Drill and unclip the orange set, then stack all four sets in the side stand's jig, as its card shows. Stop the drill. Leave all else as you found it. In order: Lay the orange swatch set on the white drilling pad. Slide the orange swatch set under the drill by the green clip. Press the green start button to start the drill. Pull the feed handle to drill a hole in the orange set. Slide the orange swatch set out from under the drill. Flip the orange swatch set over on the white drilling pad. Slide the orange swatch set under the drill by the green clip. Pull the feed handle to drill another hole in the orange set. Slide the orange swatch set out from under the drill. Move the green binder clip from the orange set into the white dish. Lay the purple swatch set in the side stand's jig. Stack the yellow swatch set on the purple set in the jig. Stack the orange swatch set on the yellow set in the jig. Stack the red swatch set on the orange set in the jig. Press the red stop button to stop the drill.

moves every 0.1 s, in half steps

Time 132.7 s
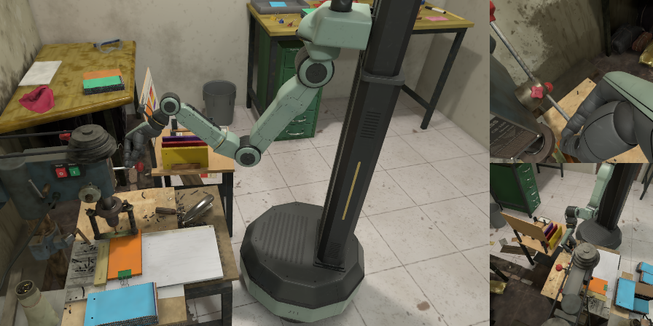C538 R405705502481565427427540555000t519548648i523563650m508553583r487550574e512707527

hold
R500502500
R499516498i501497499
R497532500498502501500
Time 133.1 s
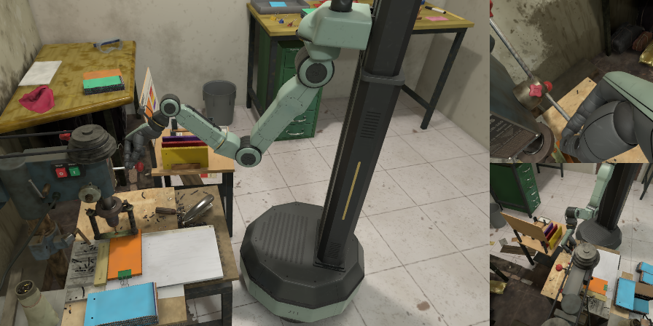C538 R405708502480565427426540555000t519548648i523563650m508553583r487550574e513707527

R494548499495502507500t500502499
R490560497490504510500
R485566497487504513500
R476570496487504513500
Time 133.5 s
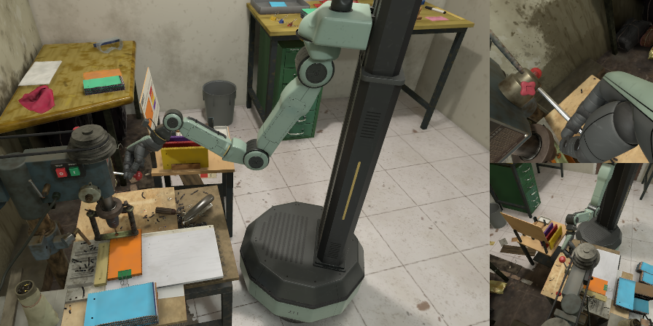C538 R401720501474558423424538553000t519547648i523562650m508553583r487550574e521711527

R465568494485504514500
R457562490484504515500i500499500
R450554488484504515500
R445546488485504514500
